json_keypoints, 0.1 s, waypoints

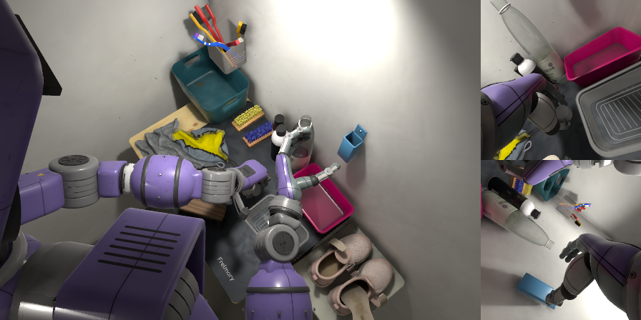R 416 -394 289, 70 -71 0, 71 70 0, 76, tips 15 2 125, 21 92 125, 4 92 125, -12 93 122. L 403 -255 58, 0 0 -100, -84 55 0, 23, tips 16 -28 124, 25 -65 125, 7 -66 125, -10 -42 56. Camera 58 -325 957, 42 12 -90, 17 -98 -5
{"right": {"points": [331.9, -308.5, 288.9, 382.4, -427.4, 288.9, 450.4, -360.0, 288.8], "thumb": [15.3, 1.6, 124.8], "index": [21.0, 92.0, 125.2], "middle": [4.0, 92.4, 125.3], "ring": [-12.4, 92.9, 121.7]}, "left": {"points": [402.6, -255.3, 178.0, 385.4, -243.3, 57.9, 421.0, -266.8, 58.0], "thumb": [15.8, -27.6, 123.7], "index": [25.3, -65.1, 124.8], "middle": [6.6, -65.6, 124.8], "ring": [-10.0, -42.2, 56.1]}}

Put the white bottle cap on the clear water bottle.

{"right": {"points": [331.9, -308.5, 288.4, 382.4, -427.4, 288.3, 450.3, -360.1, 288.2], "thumb": [15.2, 2.1, 124.8], "index": [21.0, 92.8, 125.9], "middle": [4.0, 92.0, 125.3], "ring": [-12.5, 92.6, 121.7]}, "left": {"points": [410.4, -203.0, 251.6, 396.7, -199.8, 131.7, 423.6, -205.4, 131.6], "thumb": [19.1, -62.6, 108.3], "index": [21.6, -47.3, 118.5], "middle": [5.0, -48.3, 117.3], "ring": [-10.0, -42.6, 55.8]}}
